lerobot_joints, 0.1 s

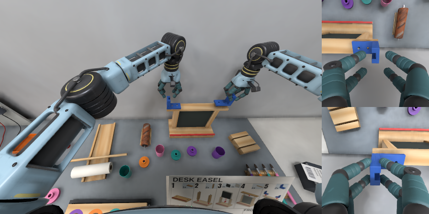R joints 105 58 -103 77 -83 91 107, 541 -385 309, 2 -1 -100, -3 100 -1, 12, tips 18 -14 130, 19 14 130, -19 14 130, -19 -15 130. L joints 95 -9 -81 43 -93 100 142, 545 -54 334, 0 1 -100, 0 100 1, 34, tips 18 25 131, 19 -24 131, -19 -24 131, -19 25 131. Torso joints 751. Base. Head -1 48. Camera 134 -4 690, 67 -1 -75, -2 -100 0
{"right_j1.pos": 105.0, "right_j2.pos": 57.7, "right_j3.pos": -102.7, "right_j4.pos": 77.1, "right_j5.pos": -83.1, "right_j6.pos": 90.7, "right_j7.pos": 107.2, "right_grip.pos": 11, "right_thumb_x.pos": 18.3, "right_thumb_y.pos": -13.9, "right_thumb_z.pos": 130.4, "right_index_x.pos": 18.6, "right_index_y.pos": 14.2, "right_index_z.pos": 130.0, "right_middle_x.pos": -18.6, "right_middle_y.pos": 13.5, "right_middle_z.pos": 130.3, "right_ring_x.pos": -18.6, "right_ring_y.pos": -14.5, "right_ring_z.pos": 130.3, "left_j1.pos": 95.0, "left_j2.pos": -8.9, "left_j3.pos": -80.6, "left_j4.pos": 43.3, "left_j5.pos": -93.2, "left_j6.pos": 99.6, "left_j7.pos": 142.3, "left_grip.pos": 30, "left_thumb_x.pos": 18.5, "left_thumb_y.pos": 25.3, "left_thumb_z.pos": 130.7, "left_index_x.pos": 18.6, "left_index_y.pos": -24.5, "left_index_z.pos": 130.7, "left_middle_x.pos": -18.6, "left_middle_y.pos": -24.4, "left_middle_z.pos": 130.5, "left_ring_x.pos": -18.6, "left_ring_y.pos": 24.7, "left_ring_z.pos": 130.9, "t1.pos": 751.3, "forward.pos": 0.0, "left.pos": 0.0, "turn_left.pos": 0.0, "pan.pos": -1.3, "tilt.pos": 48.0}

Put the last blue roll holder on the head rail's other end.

{"right_j1.pos": 104.3, "right_j2.pos": 57.7, "right_j3.pos": -102.9, "right_j4.pos": 77.2, "right_j5.pos": -83.5, "right_j6.pos": 89.9, "right_j7.pos": 107.2, "right_grip.pos": 0, "right_thumb_x.pos": 18.3, "right_thumb_y.pos": -2.5, "right_thumb_z.pos": 126.1, "right_index_x.pos": 18.6, "right_index_y.pos": -8.4, "right_index_z.pos": 118.2, "right_middle_x.pos": -18.6, "right_middle_y.pos": -9.6, "right_middle_z.pos": 118.1, "right_ring_x.pos": -18.6, "right_ring_y.pos": 9.6, "right_ring_z.pos": 117.4, "left_j1.pos": 95.0, "left_j2.pos": -8.9, "left_j3.pos": -80.6, "left_j4.pos": 43.2, "left_j5.pos": -93.2, "left_j6.pos": 99.6, "left_j7.pos": 142.3, "left_grip.pos": 30, "left_thumb_x.pos": 18.5, "left_thumb_y.pos": 25.6, "left_thumb_z.pos": 130.6, "left_index_x.pos": 18.6, "left_index_y.pos": -25.4, "left_index_z.pos": 130.7, "left_middle_x.pos": -18.6, "left_middle_y.pos": -25.4, "left_middle_z.pos": 130.5, "left_ring_x.pos": -18.6, "left_ring_y.pos": 25.6, "left_ring_z.pos": 130.8, "t1.pos": 751.3, "forward.pos": -0.2, "left.pos": 0.1, "turn_left.pos": 0.0, "pan.pos": -1.2, "tilt.pos": 48.0}
